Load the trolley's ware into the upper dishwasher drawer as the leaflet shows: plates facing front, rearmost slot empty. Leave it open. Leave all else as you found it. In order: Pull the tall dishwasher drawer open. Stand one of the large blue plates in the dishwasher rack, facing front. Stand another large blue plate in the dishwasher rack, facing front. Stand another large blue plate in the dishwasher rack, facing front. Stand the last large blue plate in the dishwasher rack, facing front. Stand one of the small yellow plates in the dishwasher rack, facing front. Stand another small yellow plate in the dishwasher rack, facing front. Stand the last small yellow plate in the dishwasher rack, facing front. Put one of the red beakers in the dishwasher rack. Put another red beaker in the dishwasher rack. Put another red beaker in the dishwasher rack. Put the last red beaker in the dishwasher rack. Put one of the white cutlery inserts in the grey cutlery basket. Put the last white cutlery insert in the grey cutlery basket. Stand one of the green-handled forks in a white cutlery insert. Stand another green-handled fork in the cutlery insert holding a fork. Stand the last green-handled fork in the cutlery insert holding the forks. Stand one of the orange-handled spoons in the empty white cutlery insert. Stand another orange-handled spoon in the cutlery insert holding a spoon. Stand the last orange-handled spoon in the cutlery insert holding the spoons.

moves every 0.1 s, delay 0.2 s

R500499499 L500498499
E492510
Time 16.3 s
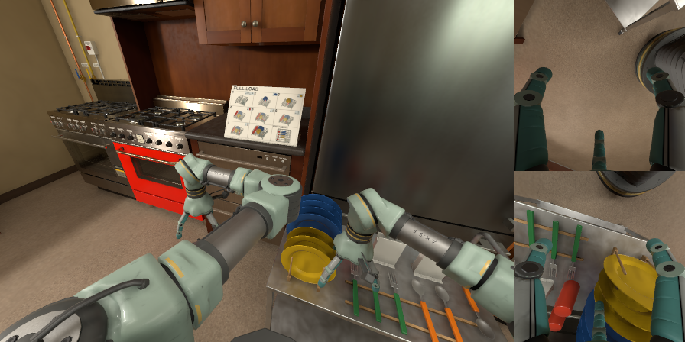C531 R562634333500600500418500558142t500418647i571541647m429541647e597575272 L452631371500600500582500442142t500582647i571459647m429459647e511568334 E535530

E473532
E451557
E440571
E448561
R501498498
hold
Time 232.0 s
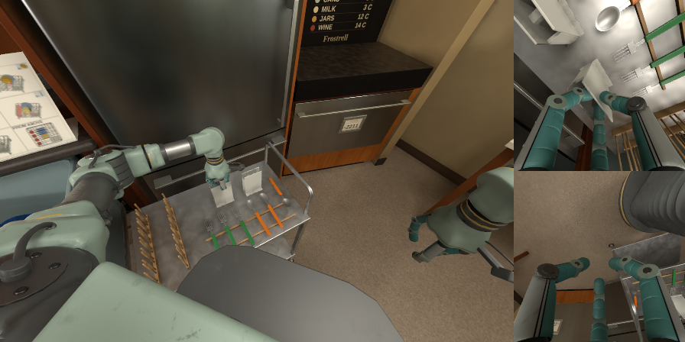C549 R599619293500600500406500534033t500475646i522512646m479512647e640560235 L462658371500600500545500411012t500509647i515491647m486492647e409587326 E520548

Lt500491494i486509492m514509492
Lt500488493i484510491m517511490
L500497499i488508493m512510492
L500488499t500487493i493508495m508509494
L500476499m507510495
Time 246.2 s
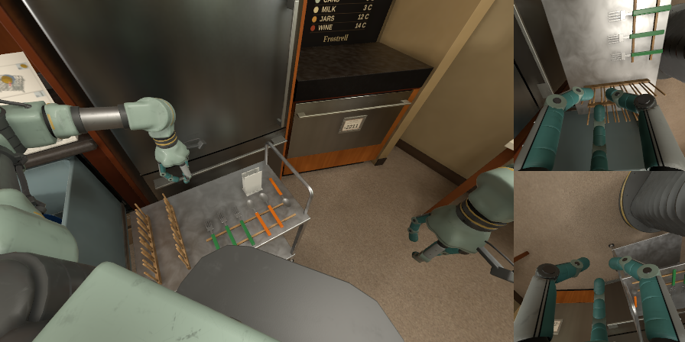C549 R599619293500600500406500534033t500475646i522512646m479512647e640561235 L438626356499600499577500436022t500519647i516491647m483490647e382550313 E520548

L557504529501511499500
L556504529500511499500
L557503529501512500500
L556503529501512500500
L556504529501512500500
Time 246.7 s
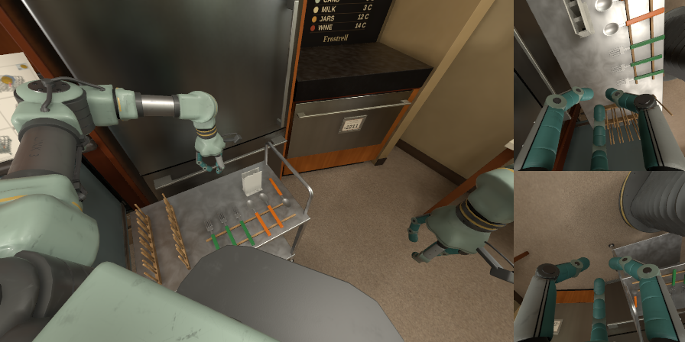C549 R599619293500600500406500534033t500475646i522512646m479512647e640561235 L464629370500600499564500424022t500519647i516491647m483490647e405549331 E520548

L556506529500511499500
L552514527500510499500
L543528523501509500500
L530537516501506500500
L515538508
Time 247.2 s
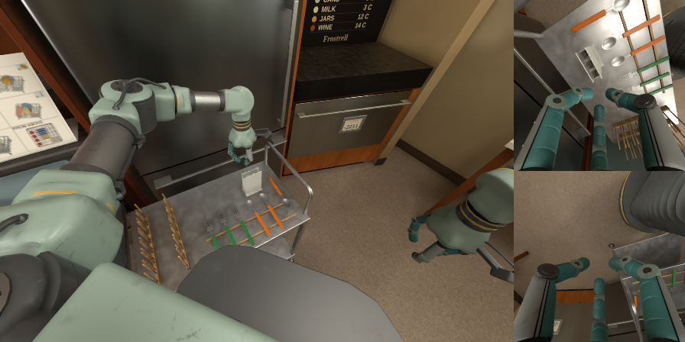C549 R599619293500600500406500534033t500475646i522512646m479512647e639561235 L488633383500600499550499413022t500519647i516491647m483490647e432554341 E520548

L504528502501501499500
L499515499
hold
hold
hold
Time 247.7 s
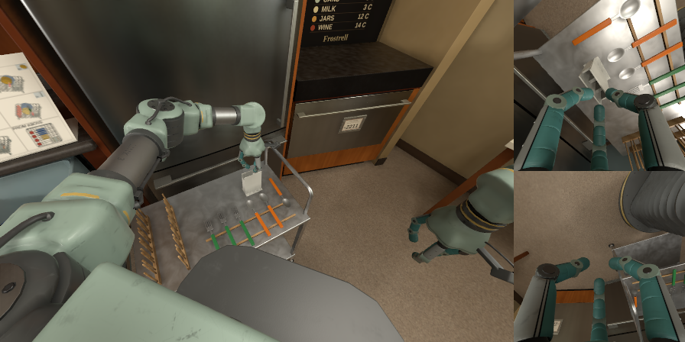C549 R599619293500600500406500534033t500475646i522512646m479512647e639561235 L495646386500600500546500411022t500519647i516491647m483490647e444564342 E520548

L499499499
hold
L498499499
L497499499
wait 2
L499499499
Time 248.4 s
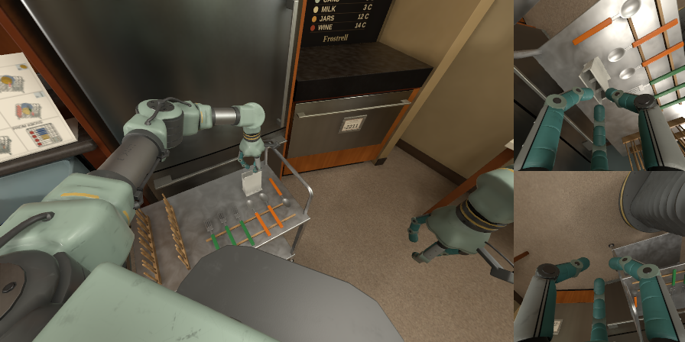C549 R599619293500600500406500534033t500475646i522512646m479512647e639561235 L494646386500600500546500411022t500519647i516491647m483490647e443564342 E520548

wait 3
L499499499
hold
hold
L500510498
L499521498500499500500
L499527497
L499524498
L500519498
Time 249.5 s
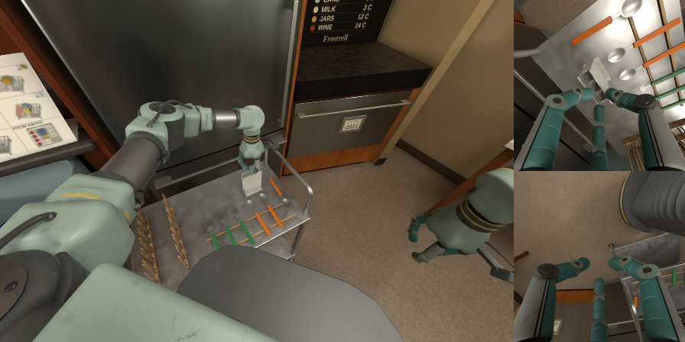C549 R599619293500600500406500534033t500475646i522512646m479512647e639561235 L494650386500600500547500412022t500519647i516491647m483490647e444567342 E520548

L499515499
L499508499
hold
hold
Lt500495500i496502500
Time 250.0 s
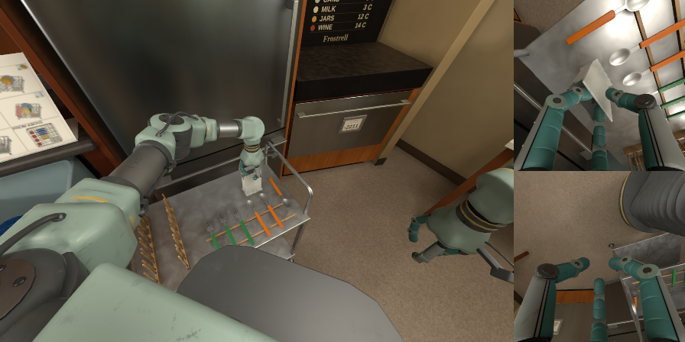C549 R599619293500600500406500534033t500475646i522512646m479512647e639561235 L494658386500600500547500412022t500519647i516491647m483491647e447573341 E520548

Lt500494500i495503500
Lt500494500i497501500
Lt500494499i500500499
Lt500494500
Lt500495500
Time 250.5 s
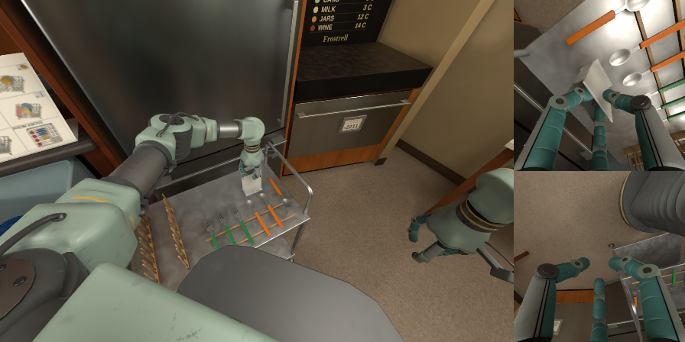C549 R599619293500600500406500534033t500475646i522512646m479512647e639561235 L494659386500600500547500412017t500514647i514492648m483491647e447573341 E520548

L499500499t500495500
Lt500499499i498501499m502501499
Lt500495496i492505496m508504496
Lt500491494i486509493m514508493
L499498499t500488493i484510490m516509491
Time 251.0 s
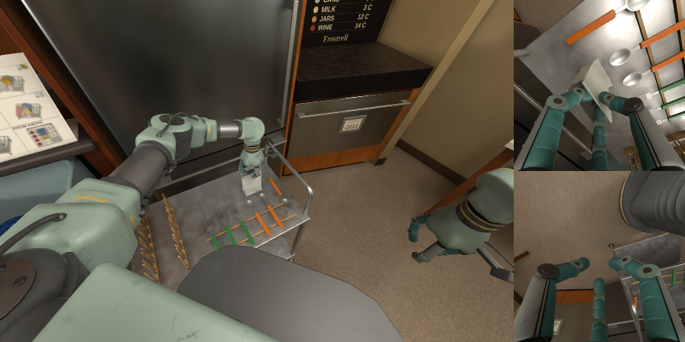C549 R599619293500600500406500534033t500475646i522512646m479512647e639561235 L494659386500600500547500412013t500507647i515491647m483491646e447573341 E520548

L499488499i486509492m511508494
L499476498i490509493m507508495
L499459499t500488494i493509495m504508497
L499448498t500488493i494510495
L499440499
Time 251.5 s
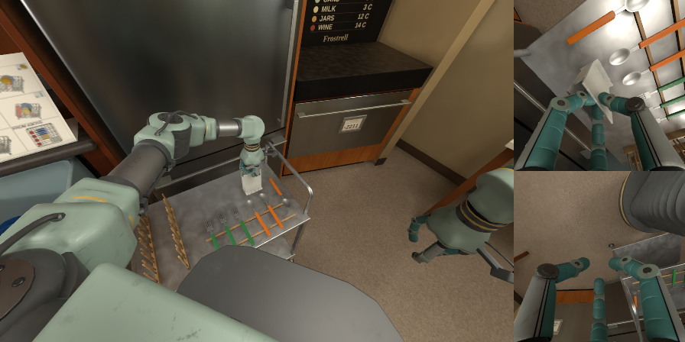C549 R599619293500600500406500534033t500475646i522512646m479512647e639561235 L494656386500600500547500412003t500506645i507492644m492492643e446571341 E520548

L499440499i495511495m504510496e494464503
Re499502503 L499448499e498468502
L499460499
L499476499
Lt500488493i491508493m508507494
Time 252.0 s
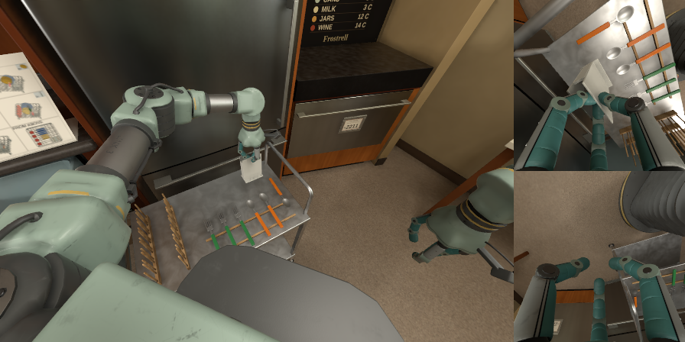C549 R599619293500600500406500534033t500475646i522512646m479512647e639561235 L494632386500600500547500412003t500507646i508493644m491493644e440556342 E520548

hold
hold
L486492491500503500500
L471485484500506500500
L456478477500509500500
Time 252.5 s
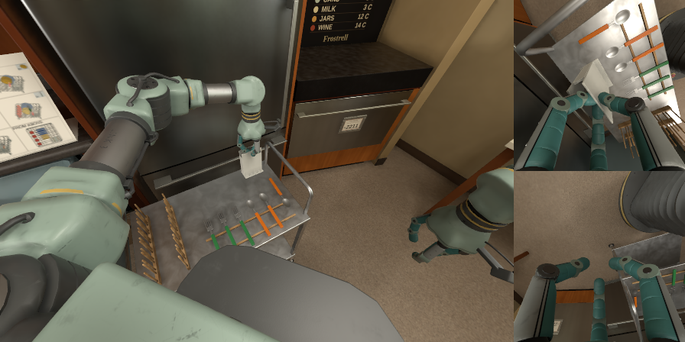C549 R599619293500600500406500534033t500475646i522512646m479512647e639561235 L494626386500600500547500412002t500506645i507493644m492492643e440552342 E520548

L450476473500511500500
L447474471500512500500
L446473471499513500500
L447473471499513501500
L447473471499513501500
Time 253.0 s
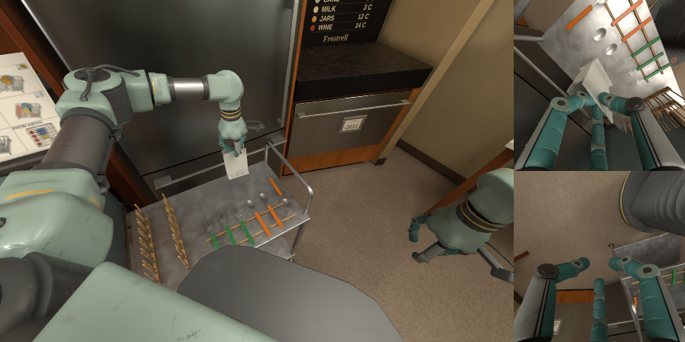C549 R599619293500600500406500534033t500475646i522512646m479512647e640561235 L477618377500600501535500406002t500506645i507492644m492492643e419546338 E520548

L448474471499513500500
L447475471499513500500
L446477471499513500500
L445479470499513501500
L445482470499514501500
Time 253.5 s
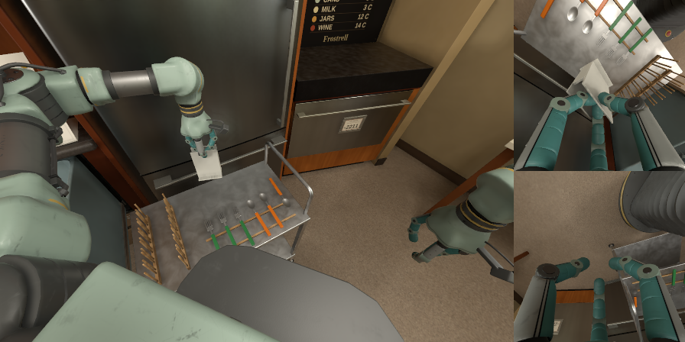C549 R599619293500600500406500534033t500475646i522512646m479512647e640561235 L454607364500600500515500401002t500506645i507492644m492492643e395542325 E520548

L445484469499515501500
L445488469499516501500
L444490469499516500500
L444493469499516500500t500489494i492510494m507509495
L443495468499516500500
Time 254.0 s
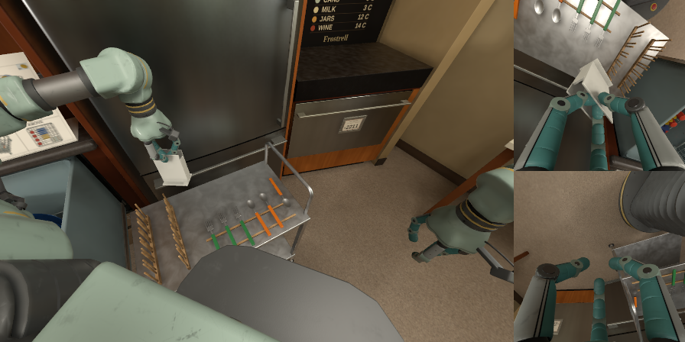C549 R599619293500600500406500534033t500475646i522512646m479512647e640561235 L429600351499600499493499400002t500506645i507492644m492492643e376545306 E520548

L444497468499517501500
L444497468499517501500
L444497469499517501500e485524454
L444497468500517501500e488521455
L444497469500517501500e490514455
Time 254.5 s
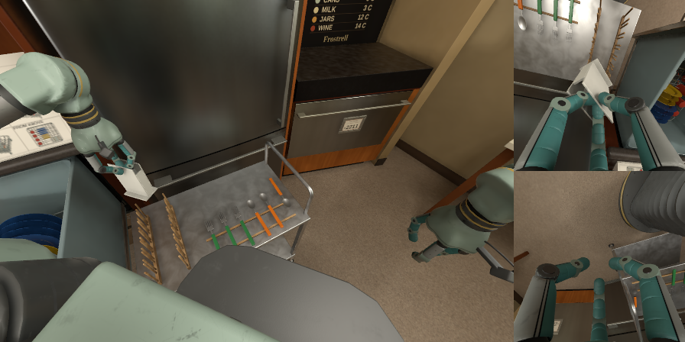C549 R599619293500600500406500534033t500475646i522512646m479512647e640561235 L404598338499600499467498405002t500507646i507493644m492493644e363554283 E520548

L444497468499517501500e491504452
L444497468499517501500e494499456
L444497468499517500500e496497457
L444498468500517501500e498495460
L444498468500516501500e499491460
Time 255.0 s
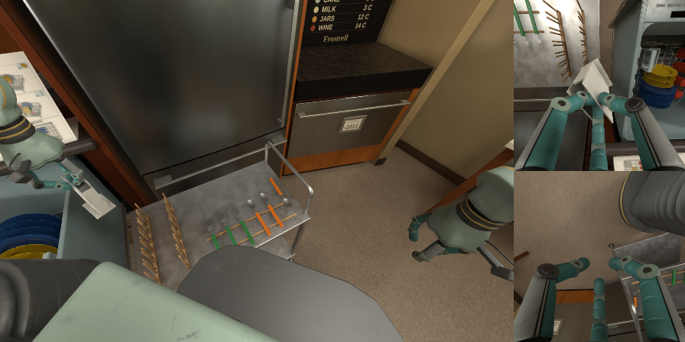C549 R599619293500600500406500534033t500475646i522512646m479512647e640561236 L378597324499600498444498417002t500507646i507493644m492493644e359560261 E520548

L444500468500515501500e501493464
L444502469500514501500e502498470
L444504469500513501500e502499477
L445509469499512501500e503508480
L444509469499511501500
